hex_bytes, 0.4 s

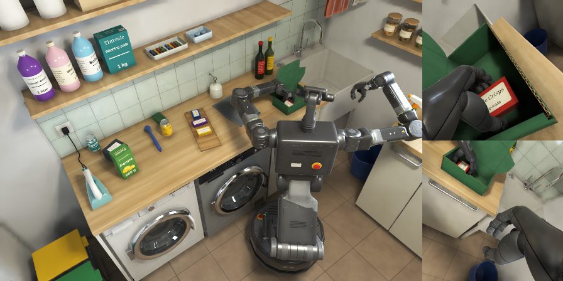R 779 1198 1447, 0 100 0, -48 -1 88, 25, tips 15 27 125, 24 67 125, 6 67 125, -10 40 66, -22 39 60. L 425 1382 1658, 0 100 0, -83 0 -56, 69, tips 15 -4 124, 21 -88 125, 4 -88 125, -13 -88 122, -27 -88 109. Base. Camera 1401, -5 72 70, 100 8 0

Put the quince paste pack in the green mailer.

800800800800800800BCF8008008008008008008008008008008008008008008007FC8065A98008008004888008008008008008008008008008008008007FF7F2800800800800
